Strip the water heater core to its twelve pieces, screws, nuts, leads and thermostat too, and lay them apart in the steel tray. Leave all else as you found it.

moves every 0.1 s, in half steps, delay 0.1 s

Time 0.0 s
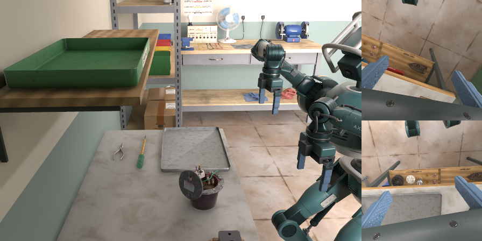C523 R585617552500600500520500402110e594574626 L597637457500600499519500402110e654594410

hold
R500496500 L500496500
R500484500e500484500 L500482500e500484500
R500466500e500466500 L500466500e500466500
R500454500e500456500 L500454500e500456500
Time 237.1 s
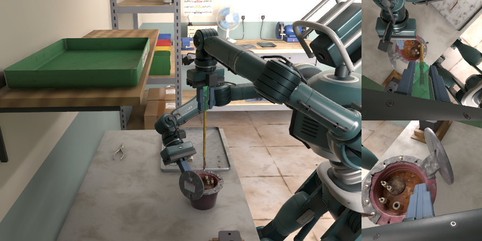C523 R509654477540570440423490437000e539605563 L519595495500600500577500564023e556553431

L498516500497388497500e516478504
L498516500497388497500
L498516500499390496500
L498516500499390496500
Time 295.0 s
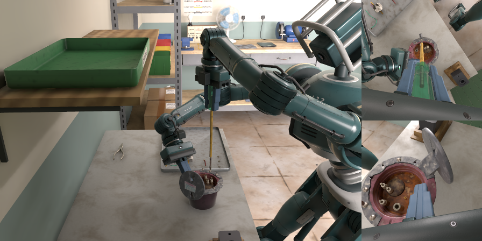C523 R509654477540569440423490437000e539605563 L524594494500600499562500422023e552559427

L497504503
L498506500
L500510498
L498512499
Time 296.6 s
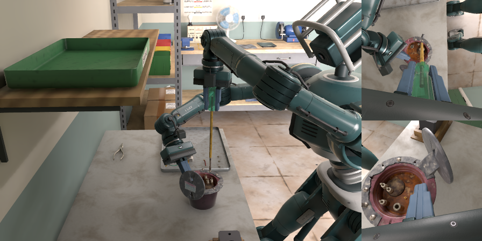C523 R509654477540570440423490437000e539605563 L525595494499600500597501477023e554556426

L500516502500390498500
L500516502500390498500
L499516502500388498500e516476504
L499516502500388498500e516476506
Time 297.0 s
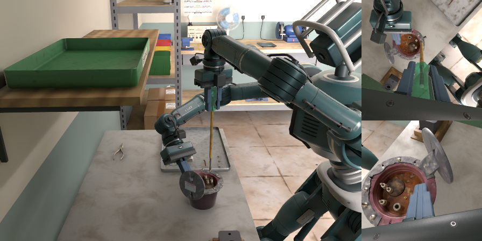C523 R509654477540570440423490437000e539605563 L525595494499600500583501556023e557552427

L499516502500388498500e514480507
L499516502500388498500e516478508
L499516502500388498500
L499516502500390498500
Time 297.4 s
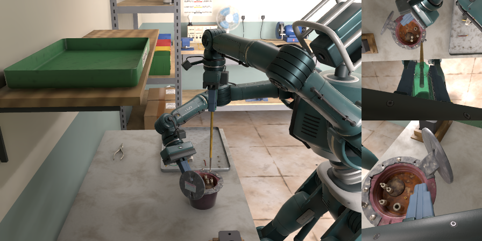C523 R509654477540570440423490437000e539606563 L525595494499600499504501600023e562544429

L497516503500390498500
L497516503501388498500
L497516503501388498500
L497518503500396498500e521478517
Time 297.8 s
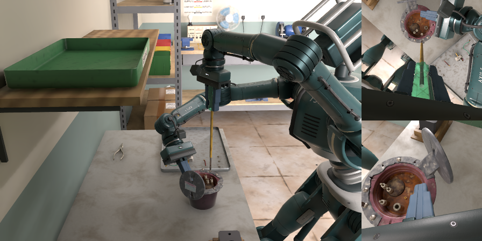C523 R509654477540570440423490437000e539605563 L525595494499600499429500571023e566539432

L497518503500434498500
hold
hold
L498518500502498500500
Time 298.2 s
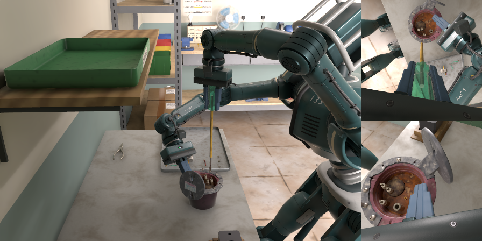C523 R509654477540570440423490437000e539605563 L525595494500600499412500548023e568537434

hold
hold
L498506500502542500500
L498498500502588500500
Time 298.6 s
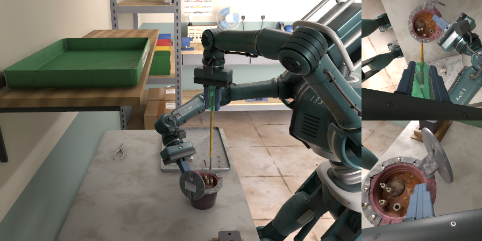C523 R509654477540570440423490437000e539605563 L525595494499600499414500552023e568537434

L498496500501602498500
L500496500500602500500
L502498500500602500500e484518487
L500500498502604500500
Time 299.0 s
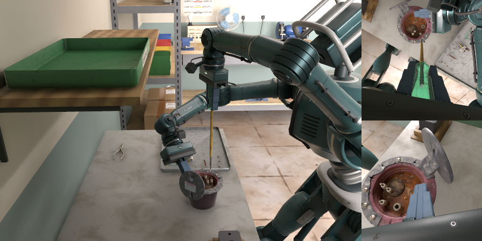C523 R509654477540570440423490437000e539605563 L525594494500600499484501599023e563543430

L498500499502602500500
L500500498500602500500
L500500498500602500500
L498502499502602500500e488520493
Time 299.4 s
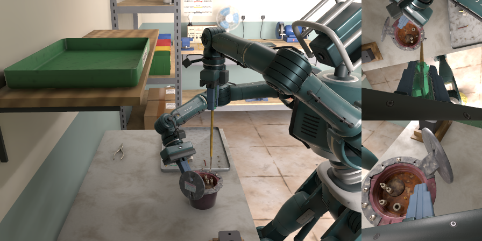C523 R509654477540570440423490437000e539605563 L525594494500600499551501586023e560547428

L498502499502604500500
L498500499500602500500
L498500499500602500500
L496500499502604500500
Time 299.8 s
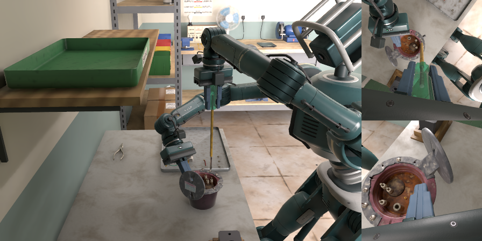C523 R509654477540570440423490437000e539605563 L525594494500600500597500525023e556552427

L498502499502602500500e489518499
L498502500500602500500
L498500500500604500500
L496502501500596500500
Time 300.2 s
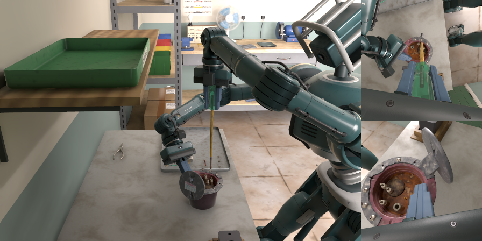C523 R509654477540570440423490437000e539606563 L525594494500600500586500449023e554557427

L496502501500558500500
L498502500500520500500
hold
hold
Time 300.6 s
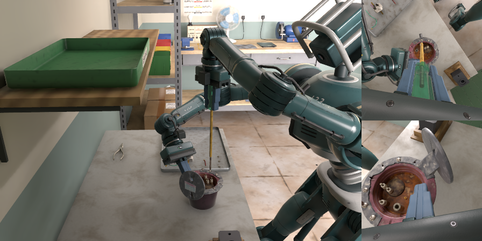C523 R509654477540569440423490437000e539606563 L524594494500600499562500422023e552560427

L498502500
hold
L499504502
L499506502
L498508500
L498512499
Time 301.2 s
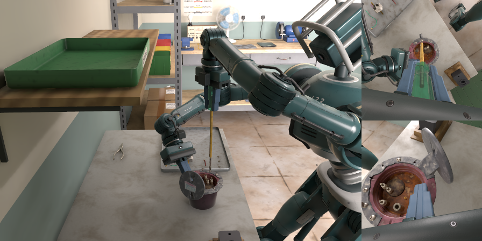C523 R509654477540570440423490437000e539606563 L524595494500600500562500422023e552560427

L498512499500488500500
L498512499500476500500
L498512500500470498500
L496512501500472498500
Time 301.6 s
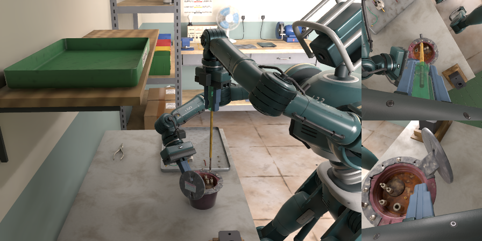C523 R509654477540570440423490437000e539606563 L525595494499600500569500428023e552560427

L498512500500482498500
hold
hold
hold
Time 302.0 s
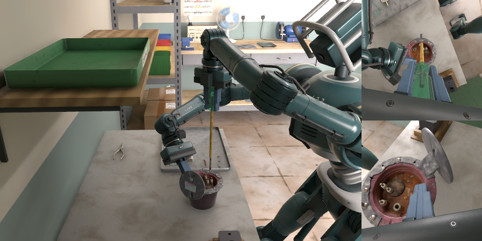C523 R509654477540570440423490437000e539606563 L525595494500600500578500437023e552559427

L498514499500454498500e505490497
L500514498500406498500
L500516500500390498500
L500516500498390499500
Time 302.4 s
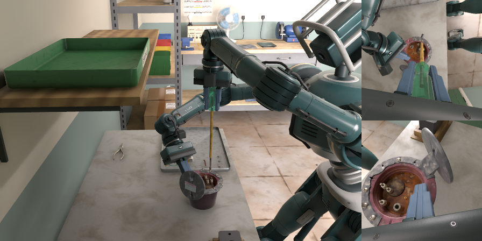C523 R509654477540570440423490437000e539605563 L525595494499600500597501477023e554557426

L500516502498390499500
L500516502500388498500
L498516500500388498500e514478505
L498516500499388496500e516476506
